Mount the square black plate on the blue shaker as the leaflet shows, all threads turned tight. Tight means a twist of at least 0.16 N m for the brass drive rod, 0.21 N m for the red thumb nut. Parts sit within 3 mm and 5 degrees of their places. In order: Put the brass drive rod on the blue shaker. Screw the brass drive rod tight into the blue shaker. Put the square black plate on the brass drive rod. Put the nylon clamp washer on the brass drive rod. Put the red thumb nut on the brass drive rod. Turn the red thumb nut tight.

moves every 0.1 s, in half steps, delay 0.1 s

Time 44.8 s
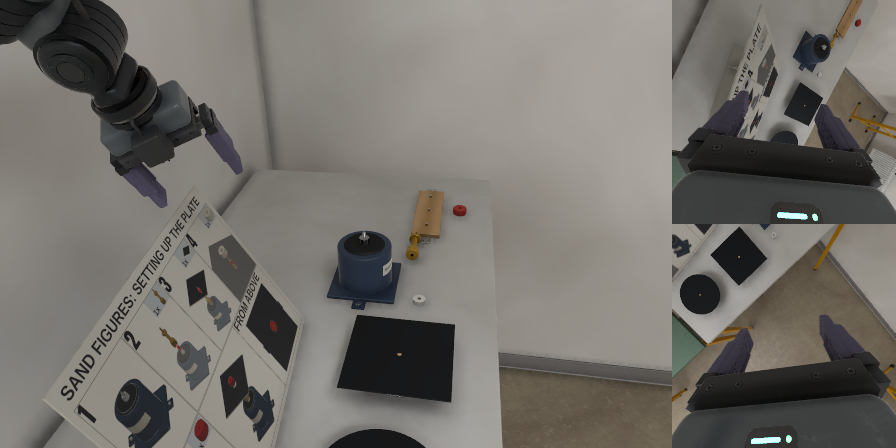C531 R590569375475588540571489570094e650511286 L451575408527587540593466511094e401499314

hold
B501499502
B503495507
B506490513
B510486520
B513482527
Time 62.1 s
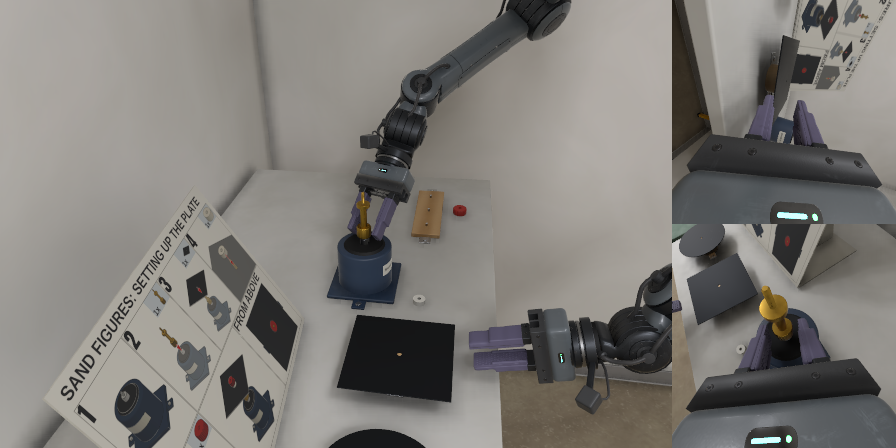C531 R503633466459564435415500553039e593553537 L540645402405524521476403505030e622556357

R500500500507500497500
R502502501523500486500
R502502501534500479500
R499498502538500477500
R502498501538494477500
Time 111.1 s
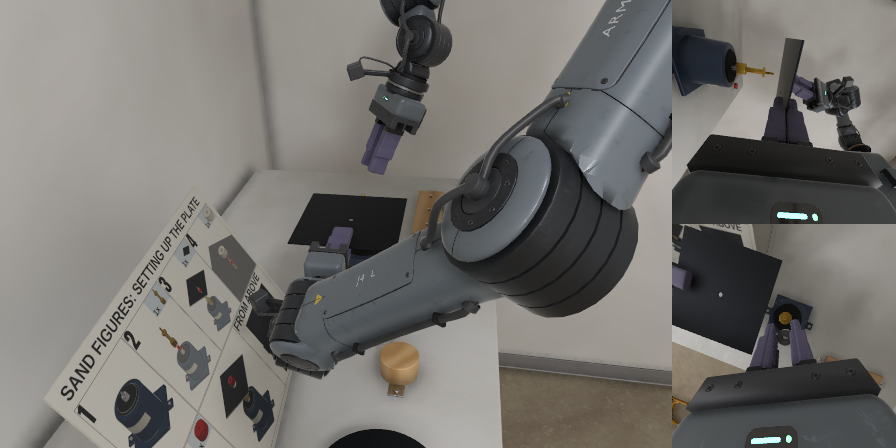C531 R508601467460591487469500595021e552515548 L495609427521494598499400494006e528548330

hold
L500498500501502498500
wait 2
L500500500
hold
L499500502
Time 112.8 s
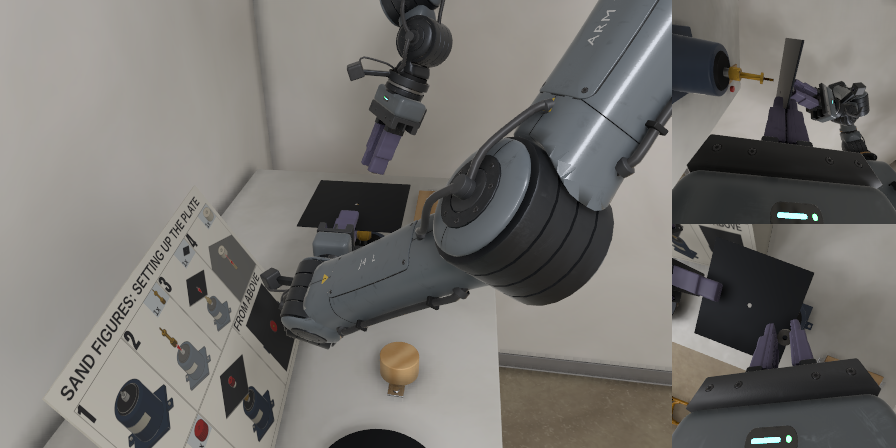C531 R508601467460591487469500595021e552515548 L498609441522494597499400494006e527551336

L507500535
L507500535
L507500538
L507502535
L506504528
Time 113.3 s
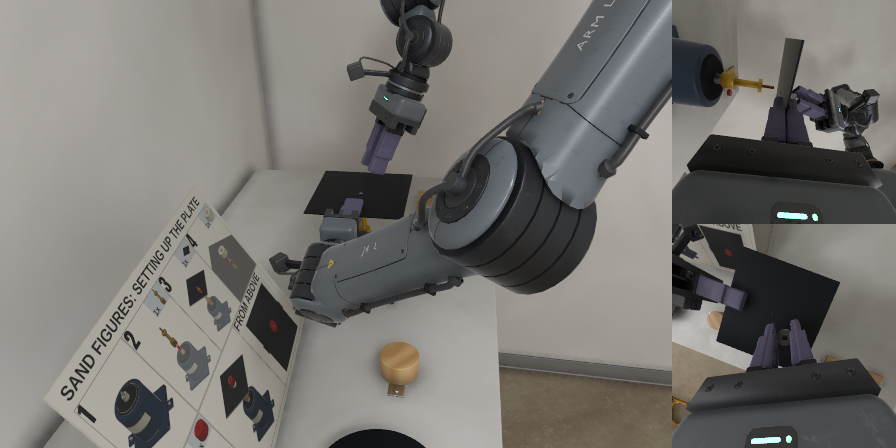C531 R508601467460591487469500595021e552515548 L500609451522493597498400494006e527553342

L505504519
L503504511
L500506504
hold
hold
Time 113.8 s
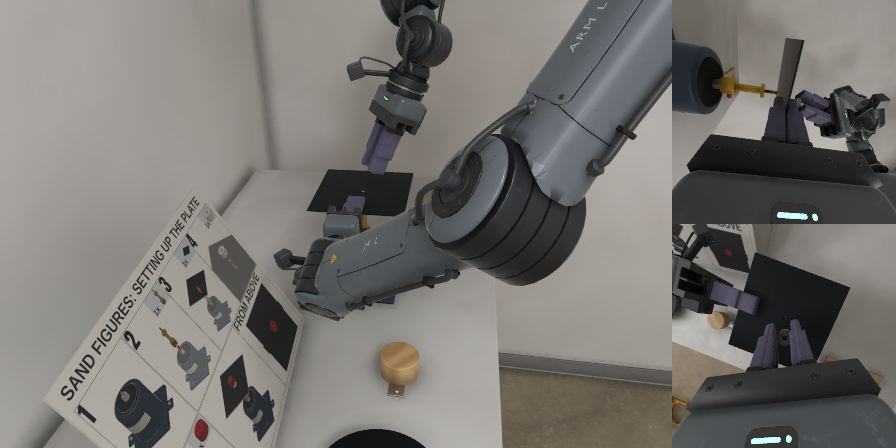C531 R508601467460591487469500595021e553515548 L501611455522494597499400494006e527555347

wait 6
L500500500
L500502500
L500506500
L500508500
L500510500
L498510499
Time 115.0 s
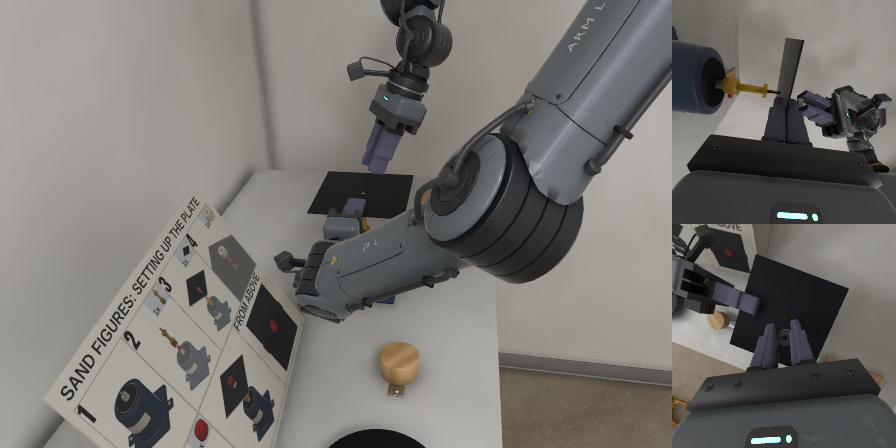C531 R508601467460591487469500595021e553515548 L501612455522493597498400494006e527555348

L498510499
L500510500
L502510501
L502510501
L500510500
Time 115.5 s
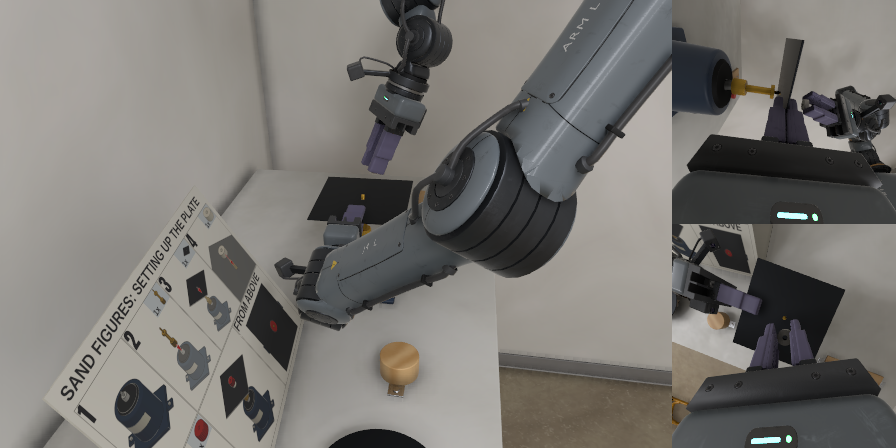C531 R508601467460591487469500595021e552515548 L501615455522493597499400494006e527555350

L498510499
L500508500
L500506500
hold
hold
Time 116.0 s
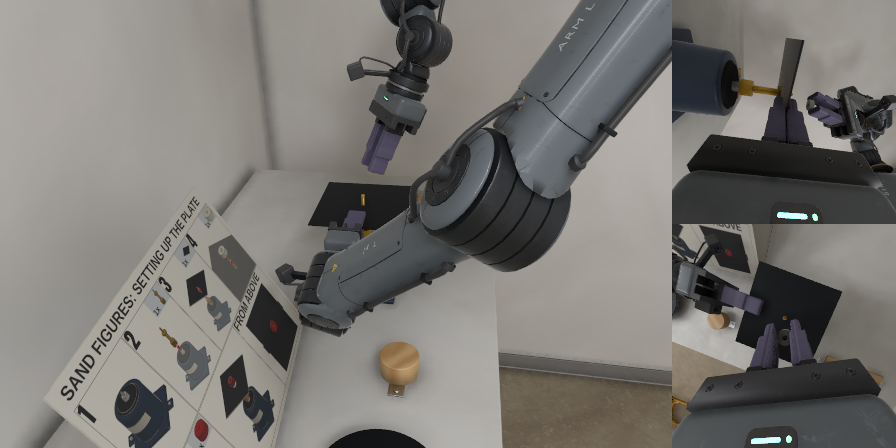C531 R508601467460591487469500595021e552515548 L501617455522493597498400494006e527556353

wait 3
R497504498
R492508497
R489514495
R483520494
R480524495
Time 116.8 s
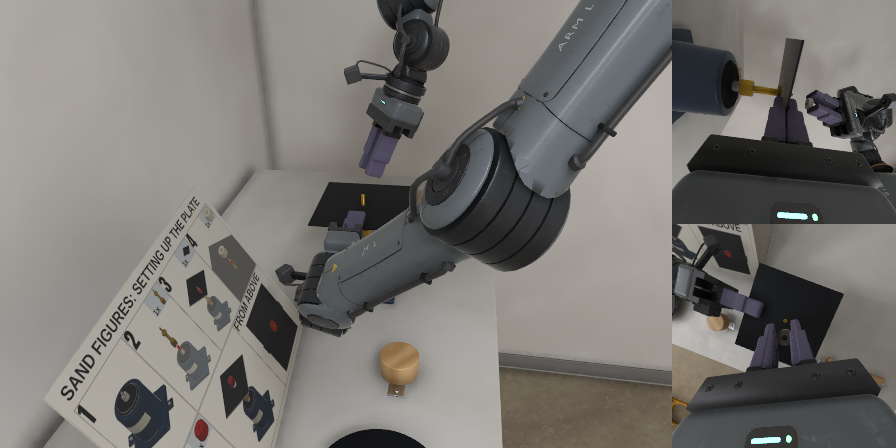C531 R506603467460591487469500595021e552516547 L501617455522493597499400494006e527556353

R481522493
R484520495
R489518498
R496514500
R498508499
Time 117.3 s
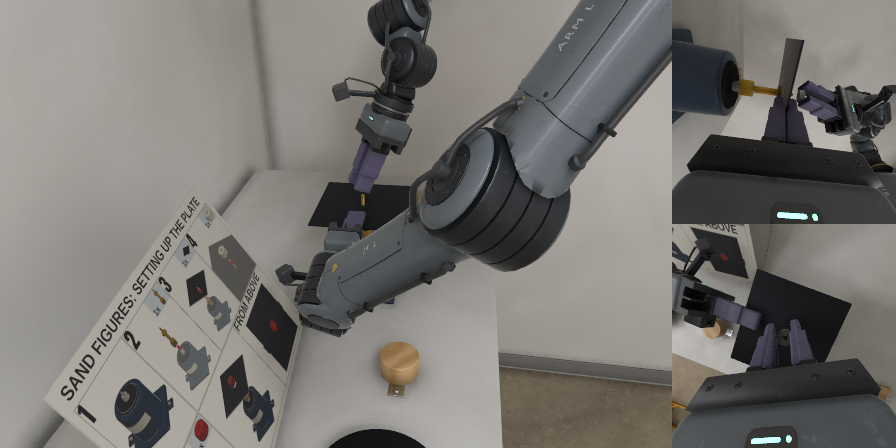C531 R501609465460591487469500595021e550519544 L501617455522493597499400494006e527556353

hold
R500502500
hold
hold
hold
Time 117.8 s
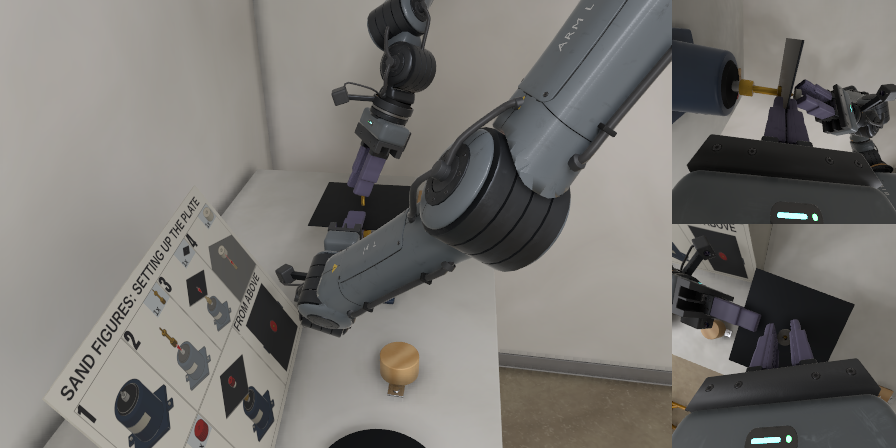C531 R501610465460591487469500595021e550519544 L501617455522493597499400494006e527556353

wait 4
R500502500
R500506500
R500508500
R500508500
R500510500
R500510500
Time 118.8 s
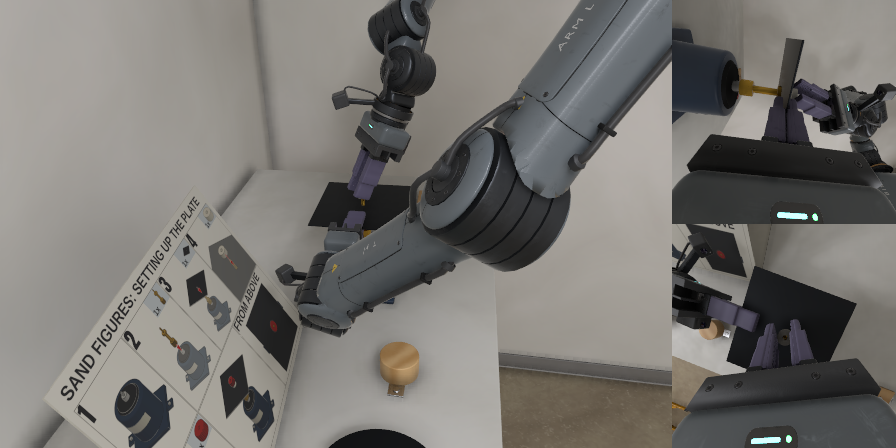C531 R501612465460591487469500595021e550520544 L501617455522493597499400494006e527556353

R500510500
R500510500
R500510500
R500510500
R500510500
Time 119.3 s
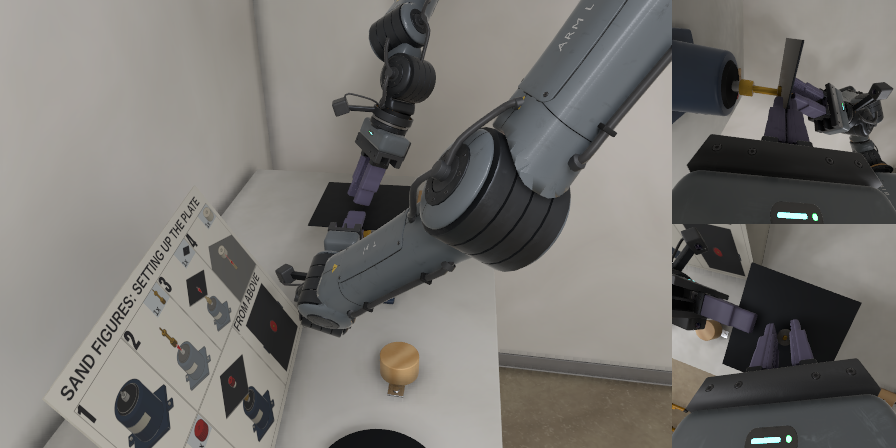C531 R501615465460591487469500595021e550521543 L501617455522493597499400494006e527556353

R500508500
R500506500
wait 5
R500500500
hold
hold
hold
R500500500500500500513
hold
hold
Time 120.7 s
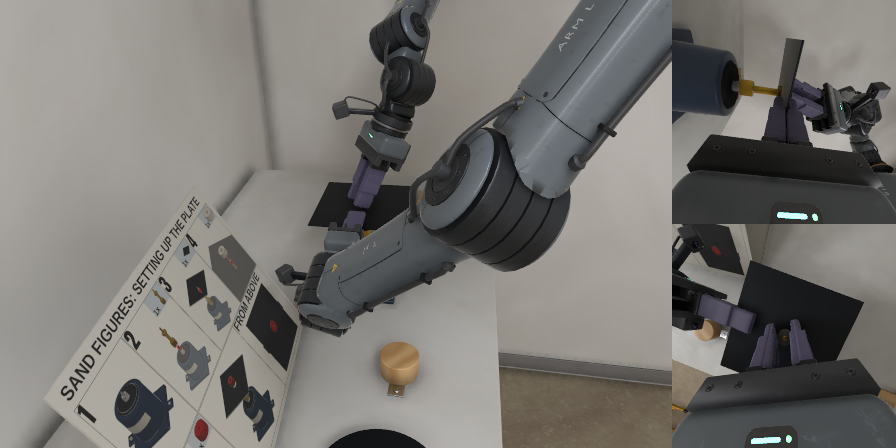C531 R501616465460591487469500595021e551522543 L501617455522494597499400494006e527556353

hold
hold
hold
R500498500
R500490500
R506478506501500498500
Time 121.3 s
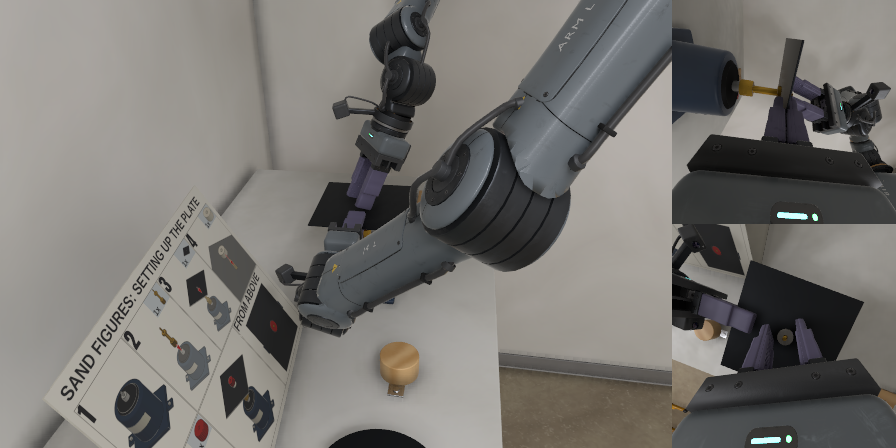C531 R501616465460591487469500595034e551522543 L501617455522493597498400494006e527556353

R519468519502498497500
R533468537504494493511
R556480558506492490500
R571498575507490488500
R580514583507490488500
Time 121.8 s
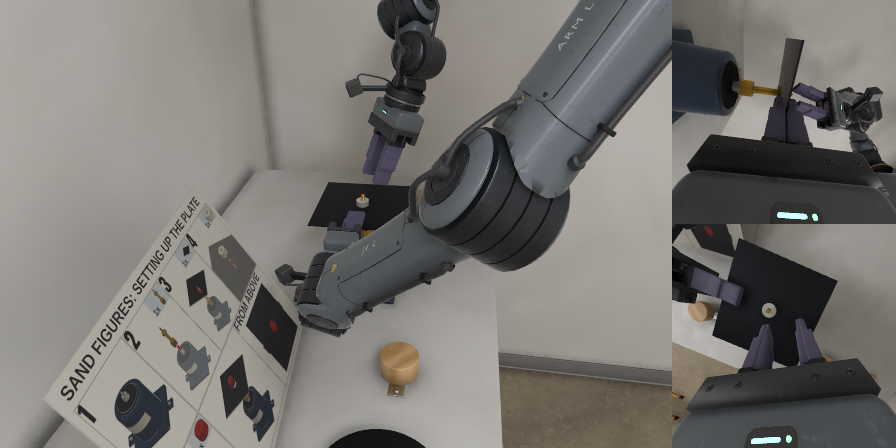C531 R511609475466593489465499594034e556516550 L501617455522494597499400494006e527556353

R582524584506490487500
R580532583505492489500
R580538583505492489500
R579542582505490489500e569474529
R577546581505492489500e563480520
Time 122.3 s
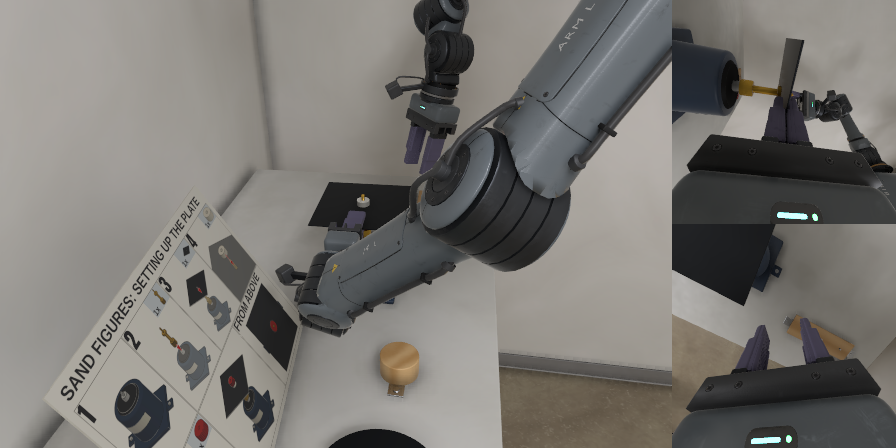C531 R534617499478597491456498590045e578510563 L501617455522493597498400494006e527556353

R575550580505492489500e559486515
R575556577505490489500
R571562575505490489500
R564564568505492489500
R552564553504492490500
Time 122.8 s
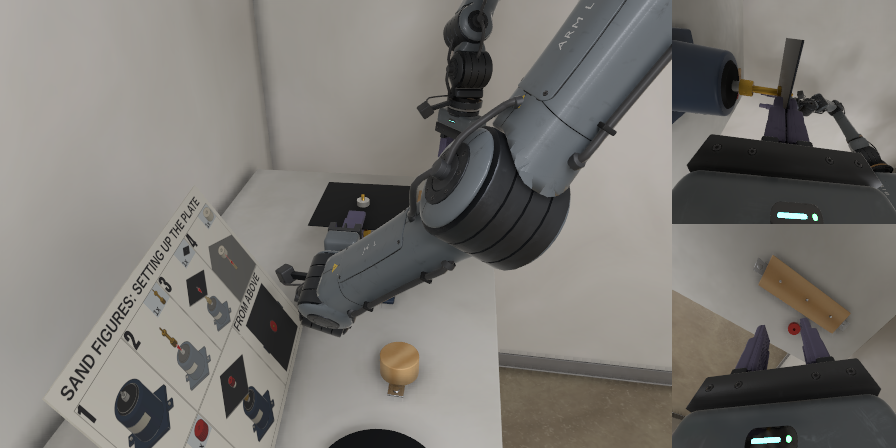C531 R554633520490599494448500586045e592507566 L501617455522493597499400494006e527555353

R535556538503494492500
R518540521
R506524509501498498500
R502510501
hold
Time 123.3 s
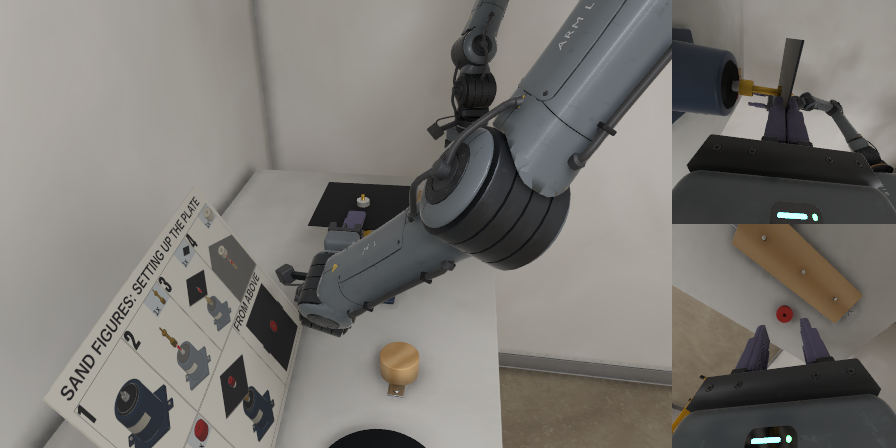C531 R561644527495600496445501583045e591511565 L501617455522493597499400494006e527555353

hold
hold
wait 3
R497508501501516498507
R496520500503532495500
R495536497504540493500
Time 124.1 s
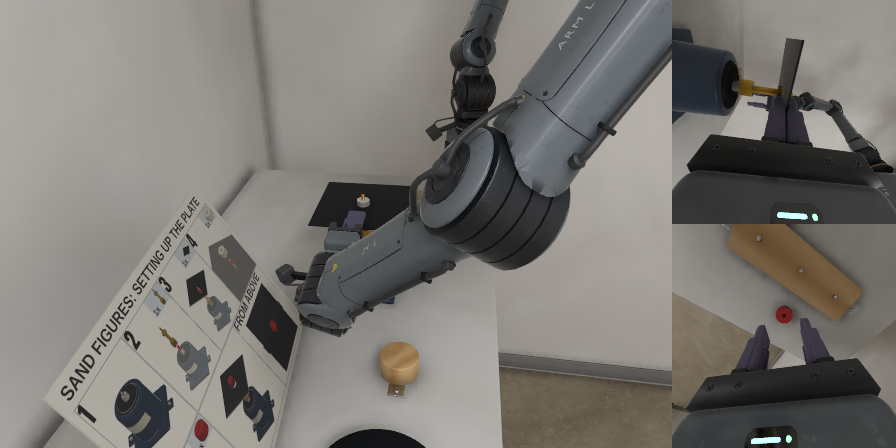C531 R561645527496600497452501588045e591512565 L501617455522493597498400494006e527555353

R495548497505542492500
R497550498503528495500
R498546499501512498500e474530481
R502532501501504498500
R499518502
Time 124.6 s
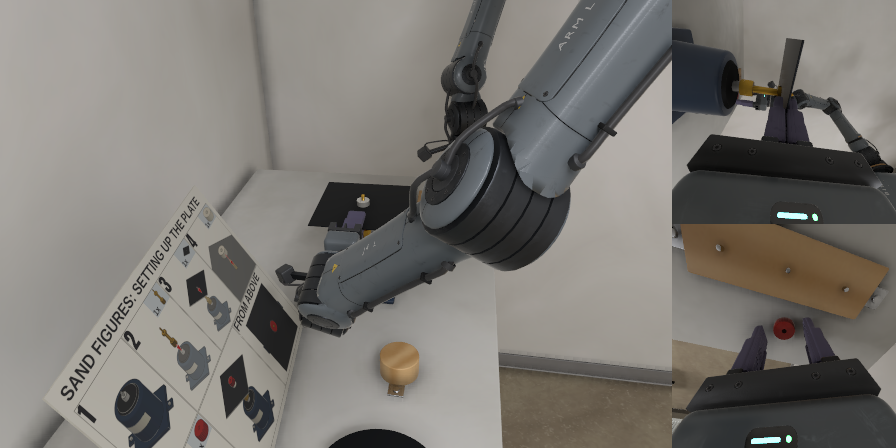C531 R560658527500600500476500597052e583522559 L501617455522493597499400494006e527556353

R500508500500500500500
R500502500
hold
hold
R500500500500500500460
R500500500500500500460
R500500500500500500460
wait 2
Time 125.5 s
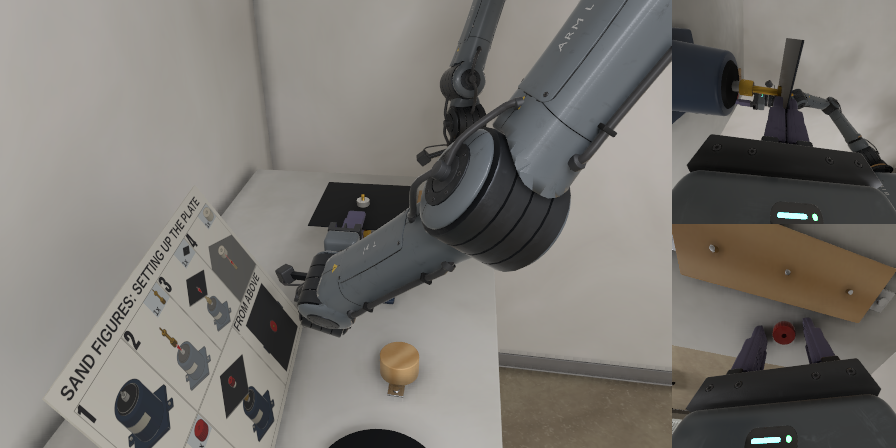C531 R560659527500600500476500597052e582524558 L501617455522493597499400494006e527556353

R500500500500500500460
R500500500500500500470
hold
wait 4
R500488500
R497474498500496500500
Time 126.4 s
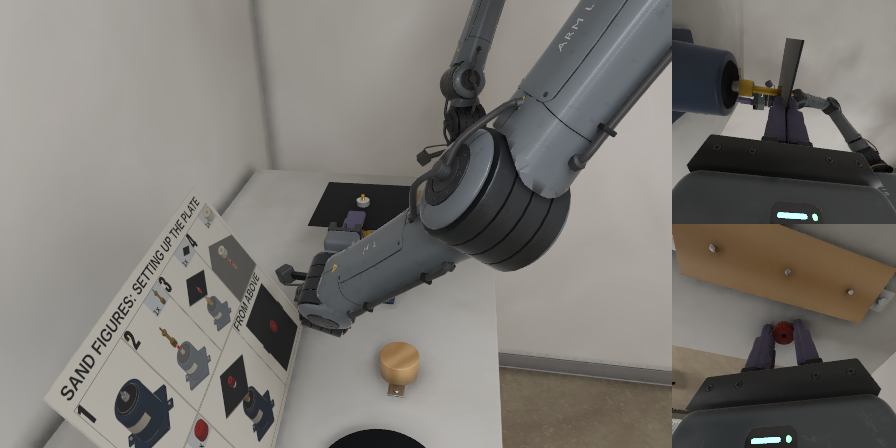C531 R560660527500600500476500597029e582524558 L501617455522493597499400494006e527556353

R486452489500484500500
R474434474500470500500
R457424459500456500500
R445422445500444500500
R436422437501440498500
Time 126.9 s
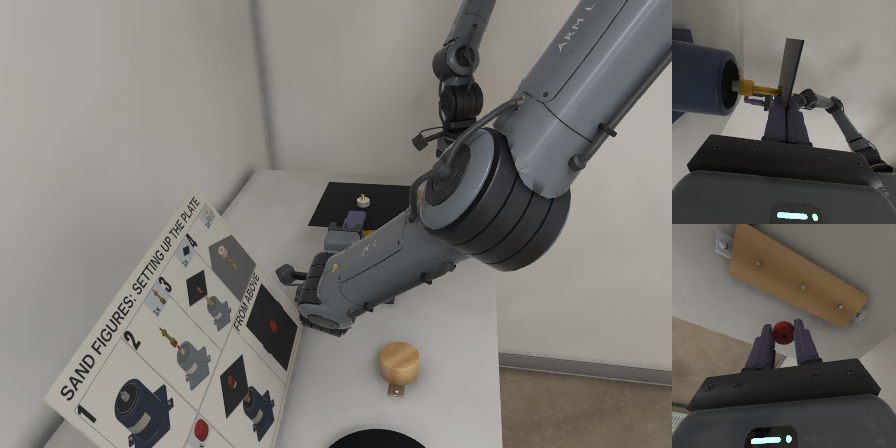C531 R554645521500600500456500590029e582516562 L501617455522493597498400494006e527556353

R431424433501440498500
R429430432500442500500
R428434430500444500500e416482469
R427436429501444498500
R423440426501444498500
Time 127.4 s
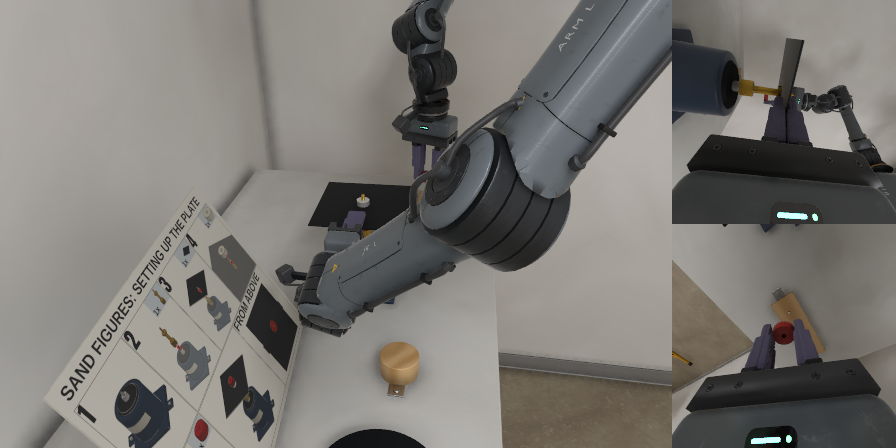C531 R536625503499600500415499552029e564511557 L501617455522493597498400494006e527556353

R423446424499442497500
R423450424498438499500
R419456422500432500500
R423466424500430500500
R432484434500436500500
